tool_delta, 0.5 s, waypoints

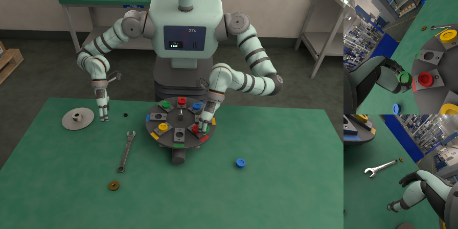R -282 726 741, 1 100 0, 6 0 -100, 58, tips 12 4 105, 17 75 106, 3 75 105. L 118 676 611, 1 100 0, 40 0 92, 29, tips 13 -17 105, 18 -59 105, 4 -58 105. Base. Camera 822, 0 70 71, 100 1 0

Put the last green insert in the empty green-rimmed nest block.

R393453519500500511499t500500500i500500500m500500500 L588470516500501500485t501479494i499513496m500507497 B500500500
